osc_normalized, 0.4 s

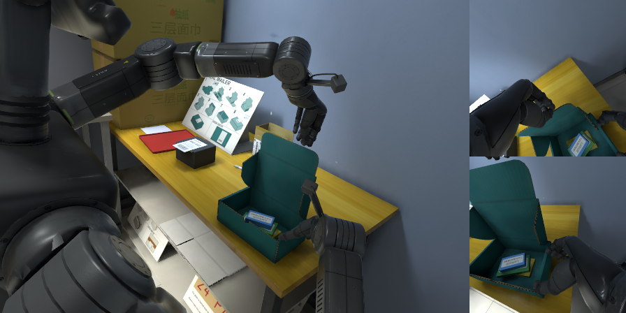R 543 -130 81, -3 69 -72, 100 0 -4, 65, tips 19 7 124, 21 86 125, 4 86 125, -12 87 121, -27 90 109. L 624 -55 282, 0 0 -100, -100 -7 0, 0, tips 14 -43 122, 22 -51 126, 4 -50 125, -12 -51 122, -27 -53 109. Base. Camera 23 -441 549, 62 66 -43, 76 -64 10

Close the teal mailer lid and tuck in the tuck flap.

[0.000, 0.000, 0.000, 0.000, 0.000, 0.000, -0.34, -0.018, 0.006, 0.002, 0.000, 0.000, 0.000, 0.000, 0.000, 0.000, 0.000, 0.000, 0.000, 0.000, 0.000, 0.000, -0.042, -0.004, -0.057, 0.004, -0.056, 0.012, 1.00, 0.000, 0.000, 0.000, 0.000, 0.000, 0.000, -0.001, 0.015, 0.001, 0.000, 0.025, 0.000, 0.000, 0.025, 0.000, 0.000, 0.000, 0.000]
